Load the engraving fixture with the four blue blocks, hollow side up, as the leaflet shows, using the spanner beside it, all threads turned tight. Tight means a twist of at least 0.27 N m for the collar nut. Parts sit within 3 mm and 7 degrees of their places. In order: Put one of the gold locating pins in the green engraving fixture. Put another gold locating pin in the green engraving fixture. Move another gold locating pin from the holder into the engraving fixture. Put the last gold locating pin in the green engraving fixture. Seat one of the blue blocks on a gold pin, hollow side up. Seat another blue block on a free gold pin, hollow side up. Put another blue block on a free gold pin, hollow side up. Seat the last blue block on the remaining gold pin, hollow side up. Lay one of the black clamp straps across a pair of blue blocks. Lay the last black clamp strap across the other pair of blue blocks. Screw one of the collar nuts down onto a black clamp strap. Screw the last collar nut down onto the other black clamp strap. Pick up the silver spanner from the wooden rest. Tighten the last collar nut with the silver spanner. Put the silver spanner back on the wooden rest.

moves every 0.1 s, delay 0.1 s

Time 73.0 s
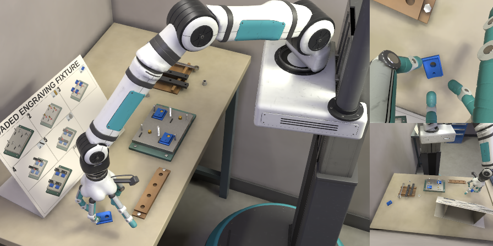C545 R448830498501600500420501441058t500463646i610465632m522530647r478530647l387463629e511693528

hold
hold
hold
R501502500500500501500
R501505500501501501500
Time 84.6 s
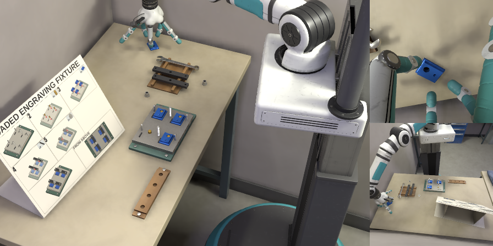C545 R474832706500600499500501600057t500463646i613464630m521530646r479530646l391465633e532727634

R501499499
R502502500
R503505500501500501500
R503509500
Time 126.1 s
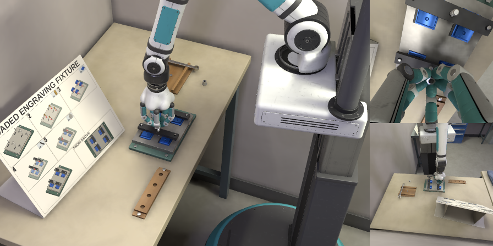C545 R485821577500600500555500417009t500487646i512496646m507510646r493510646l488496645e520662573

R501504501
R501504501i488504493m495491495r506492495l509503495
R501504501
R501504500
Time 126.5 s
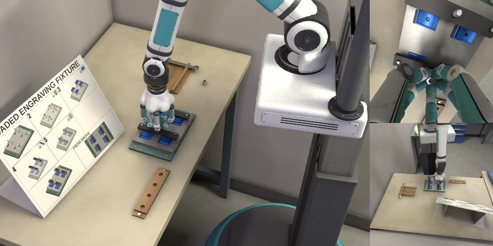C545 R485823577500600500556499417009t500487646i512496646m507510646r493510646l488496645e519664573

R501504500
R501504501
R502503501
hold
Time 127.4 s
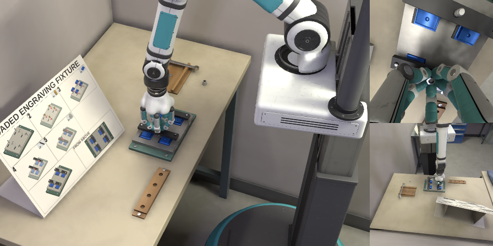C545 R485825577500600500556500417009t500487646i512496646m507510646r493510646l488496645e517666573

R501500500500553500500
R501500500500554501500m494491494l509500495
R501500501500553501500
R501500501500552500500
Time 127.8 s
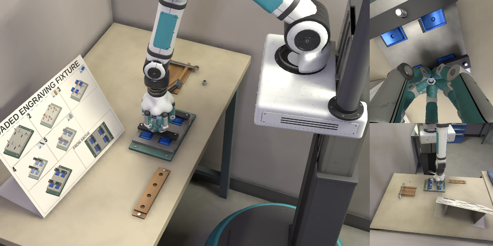C545 R485825577500600500488500401009t500486646i512496646m508509646r494510646l488497645e517666573

R502500501500552500500
R502500501499551500500
R502500501499551500500
R502500501500551500500
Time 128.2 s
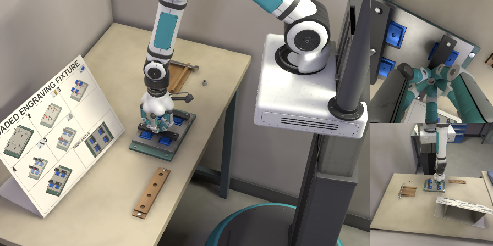C545 R485825577499600500417499444009t500486646i512496646m508509646r494510646l488497645e518665573

R502500501500551500500
R502500501500551500500m493492494r504491494l510499496
R502500501500551500500
R502500500499551500500
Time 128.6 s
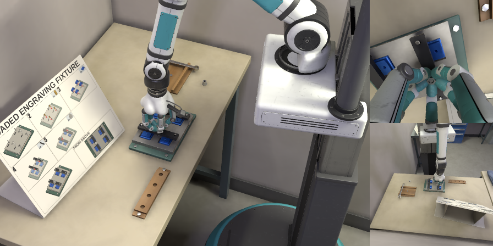C545 R485825577499600500400499508009t500486646i512496646m508509646r494510646l488496645e517666573

R502500500499551500500
R502500501500551500500
R502500500500551500500
R502500500500551500500
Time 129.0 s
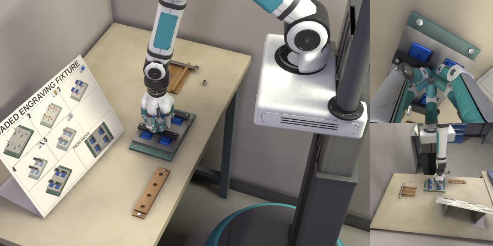C545 R485825577499600501441499580009t500486646i512496646m507510646r493510645l488496646e517666573

R502500500500552500500
R502500500500553500500
R502500500500553500500
R502500500499553500500
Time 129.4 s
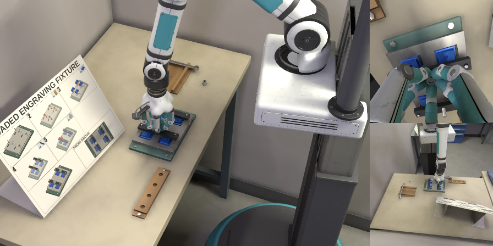C545 R485825577500600501514499599009t500486646i512496646m507510646r493510645l488496646e517666573

R502500500499554501500
R501500500500554500500
R501500500500553500500
R501500500500553500500
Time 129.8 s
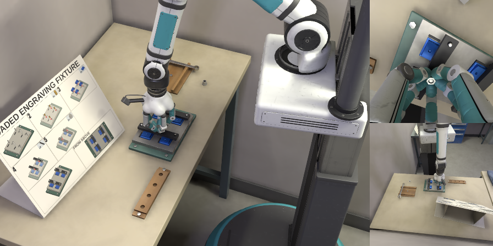C545 R485825577500600500581500559009t500486646i512496646m507510646r493510645l488496646e517666573

R501500500500550500500
R501500500500532500500t501508496r504491495l510500495
hold
hold
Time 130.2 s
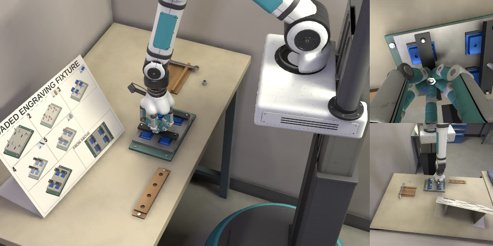C545 R486825577500600500600500505009t500486646i512496646m507509646r493509645l488496646e517666573

hold
Rt500504498i494502497m497496498r502496498l505500498
R501499500500496500500t500500499i499500500m500499500r501500500l501500500
R501499500500477500500t500499500i501500500m500501500r500501500l499500500
R501500500500457500500r499501500
R501500500500448500500t500499500i500500499m500501499l499500499
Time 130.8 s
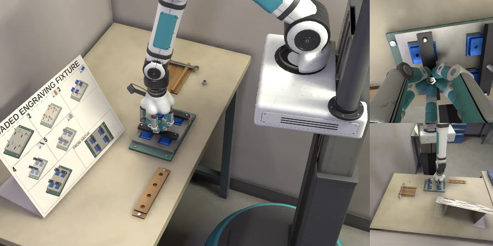C545 R486825577500600500599500511011t500485646i513496647m508510646r493510646l488495646e517666573

R500499501500446500500i500499499m501500499r499501499l498500500
R500499501500446500500t500496500i502498499m503502499r498503499l496499500
R501499501500446500500t500497500i503498500l497499500
R501499501500447500500t500498500
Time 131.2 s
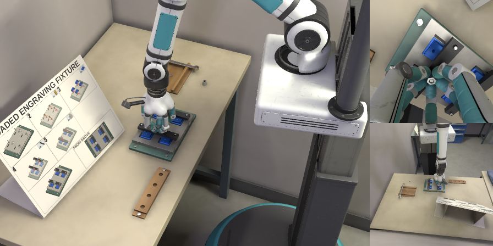C545 R485825577500600501556499583014t500484646i515495646m509512646r491512645l485495646e517666573

R501499501499448500500m501502501r499502501l498499500
R501499500499448500500t500499500i501500500m501502501r499502501
R501499501500449500500
R501499501500449500500t500499501r499501501l499500501
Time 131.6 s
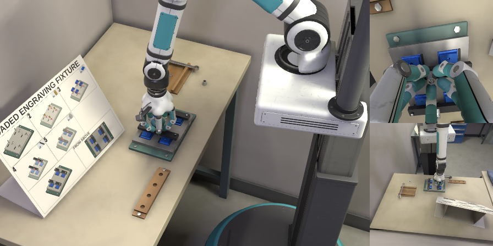C545 R485825577500600500481500598020t500481646i517494646m511514646r489514646l483494646e517666573

R502499501500448500500i501500501
R502499501500448500500
R501500500500449500500
R501500500500449500500
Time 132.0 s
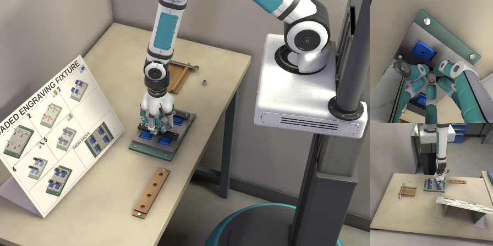C545 R486825577500600501418499557022t500480647i518494647m511515646r489515646l482494647e518666573

R501499501500448500500
R501499501500448500500
R501499501500449500500
R501499500500449500500
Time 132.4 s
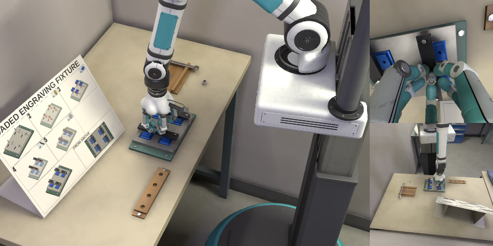C545 R485825577499600500401500484022t500480647i519494647m511515646r488515647l482494647e517666573

R501499501500449500500
R501499501500449500500
R501499501500448500500
R501499500500448500500
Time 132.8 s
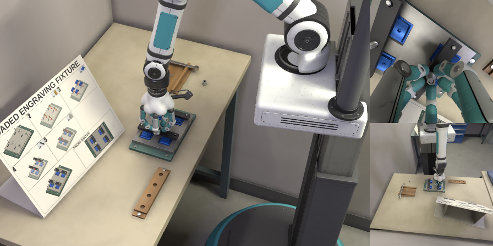C545 R485825577500600500440500420022t500480647i519494647m511515646r488515647l482494647e517666573

R501500500500449500500
R501500501500449500500
R501499501500447500500
R501499501500448500500
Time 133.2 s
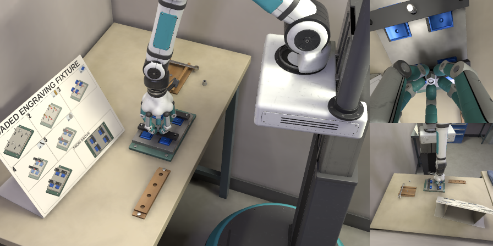C545 R485825577500600500512500401022t500480647i519494647m511515646r488515647l482494647e517666573

R501499501500464500500
hold
R501499500500497501500
hold
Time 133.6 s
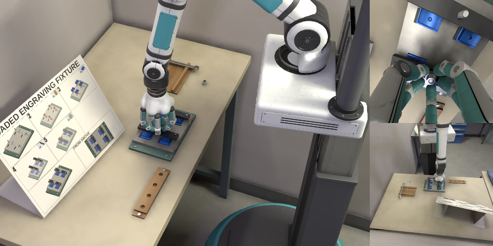C545 R485825577501600500560500420022t500480647i519494647m511515646r488515647l482494647e517666573

hold
R501500501t500502500i498500500r501499500l502501500
Rt500505500i495502500m498497501r503497500l505502500
Rt500506500i494502500r503496500l505502500
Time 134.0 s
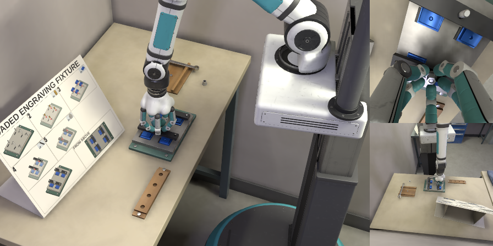C545 R485825577500600500560500420022t500481647i518494647m511515646r489515647l482494647e517666573

R502499501500504500500m497496500r503496500
R502500501500523500500t500503499i495501498m497496498r502497499l505502498
R501500501499542500500t500506496i492503495m495494495r504494496l508503495
R501500500499551500500t500503498i496502497m498497498r502497498l505501497
